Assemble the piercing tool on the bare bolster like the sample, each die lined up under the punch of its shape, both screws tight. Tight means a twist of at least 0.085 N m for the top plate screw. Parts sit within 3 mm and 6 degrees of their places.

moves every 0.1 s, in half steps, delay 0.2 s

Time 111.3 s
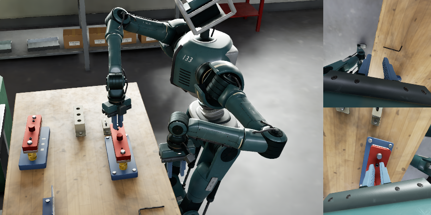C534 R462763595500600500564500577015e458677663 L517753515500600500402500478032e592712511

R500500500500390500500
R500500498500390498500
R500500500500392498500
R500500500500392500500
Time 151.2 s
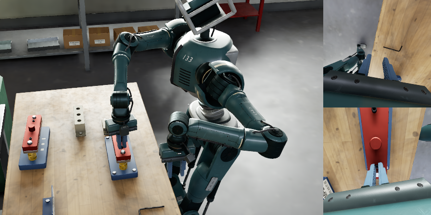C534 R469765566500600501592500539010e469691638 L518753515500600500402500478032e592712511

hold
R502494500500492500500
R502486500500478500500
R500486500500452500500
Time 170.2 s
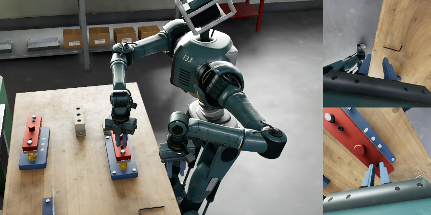C534 R469764566501600501597500476015e465704641 L517753515500600500402500478032e592713511

hold
R500500500500500500485
hold
R500500500
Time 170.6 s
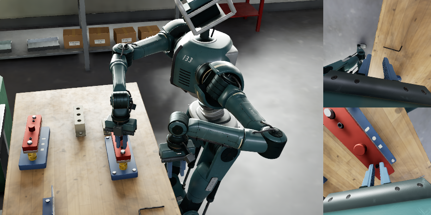C534 R469765566500600501597500477015e465704641 L517753515500600500402500478032e592713511

hold
R500500500500524500500
R500500500500568500500
R500500500500600502500
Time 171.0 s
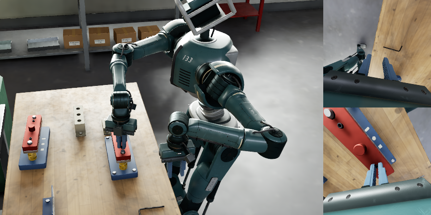C534 R469765566500600501597500476008e465704641 L517753515500600500402500478032e592713511

R500500500500612502500
R500500500500612502500
R500500500498612502500
R500500500498612502500
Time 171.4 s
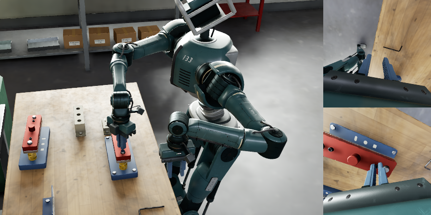C534 R469765566500600501558501419008e465704640 L517753515500600500402500478032e592713511

R500500500498614502500
R500500500500614500500
R500500500500612500500
R500500500500612502500
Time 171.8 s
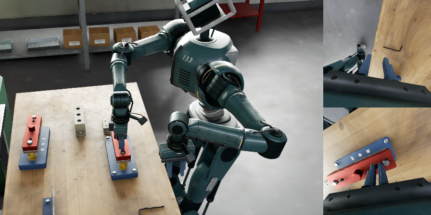C534 R469765566500600501481501402008e465703640 L517753515500600500402500478032e592713511

R500500500500614502500e502486500
R500500500498614502500
R500502500498612502500
R500502500500612502500
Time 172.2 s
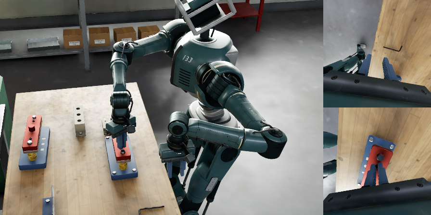C534 R469765566501600501415501447008e466701640 L517753515500600500402500478032e592712511

R500502500500612502500
R500502500500614502500
R500502500500614502500
R500502500500614502500
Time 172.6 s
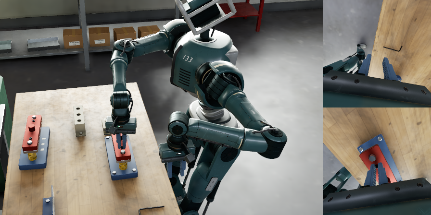C534 R469765566500600501403500524008e466700640 L517753515500600500402500478032e592712511

R500502500500612502500
R500502500500612502500
R500502500500612502500
R500502500500614502500
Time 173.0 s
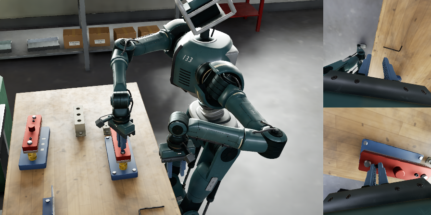C534 R469765566500600501451499587008e466698640 L518753515500600500402500478032e592712511

R500502500498614502500
R500502500498612502500
R500502500500612500500
R500502500500614500500
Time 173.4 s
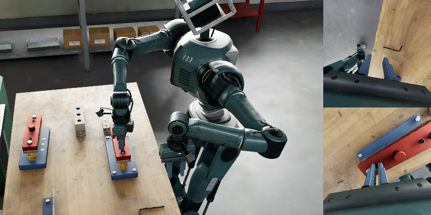C534 R469765566500600500530500595008e467696640 L518753515500600500402500478032e592712511

R500502500500614502500
R500502500500588502500
R500502500500544500500
R500502502500512500500
